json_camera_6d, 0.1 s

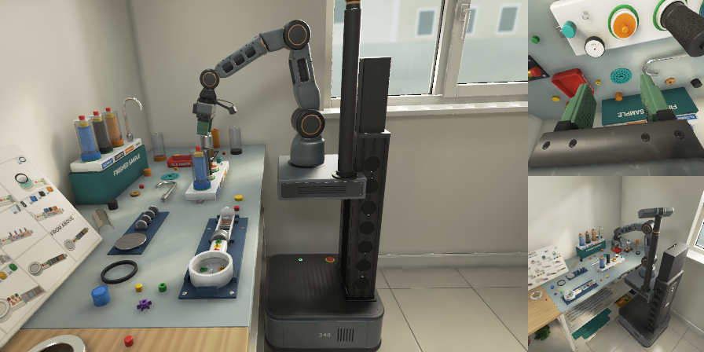R -226 -174 1201, -17 94 31, -2 31 -95, 60. Base. Camera 427, -4 -94 -35
{"arm": {"position": [-0.226, -0.174, 1.201], "rotation": [0.986, 0.165, 0.031, -0.022, 0.309, -0.951], "gripper": 0.060}, "base": [0.000, 0.000, 0.000]}

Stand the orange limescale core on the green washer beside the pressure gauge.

{"arm": {"position": [-0.232, -0.196, 1.267], "rotation": [0.937, 0.230, -0.262, -0.323, 0.294, -0.899], "gripper": 0.060}, "base": [0.000, 0.000, 0.000]}
